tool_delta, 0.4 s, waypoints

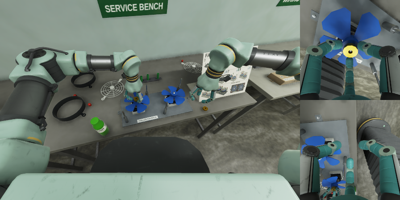R 259 411 339, 0 100 0, -35 0 -94, 43, tips 0 -29 146, 26 15 146, -26 15 146. L -86 468 381, 0 100 0, 31 0 95, 37, tips 0 27 146, 25 -12 147, -22 -14 146. Base. Head 0 52. Camera 586, 0 79 62, 100 0 0

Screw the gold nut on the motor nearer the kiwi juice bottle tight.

R500500500t500499500i500500500m500500501 L498500503500500500503t500502501i500498500m498500501 B500500500
